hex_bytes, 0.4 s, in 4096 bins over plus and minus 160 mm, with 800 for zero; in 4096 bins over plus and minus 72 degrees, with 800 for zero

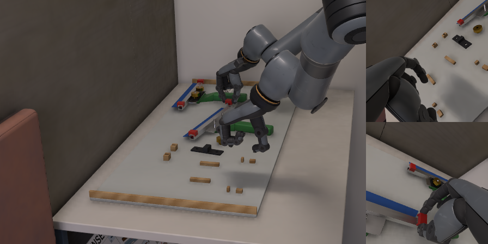R 113 596 1732, 2 100 6, -70 -3 71, 6, tips 16 31 123, 25 62 125, 6 45 64, -14 43 56. L 105 549 1237, 1 100 0, 88 -1 -47, 30, tips 18 -15 108, 27 -78 109, 6 -44 75, -13 -40 67. Camera 650, -2 36 93, 100 5 0

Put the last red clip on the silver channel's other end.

80C7FE87B800800800FFF800800800800800800800800800800800800800800800800800800B19800800800800800800800800800800800800
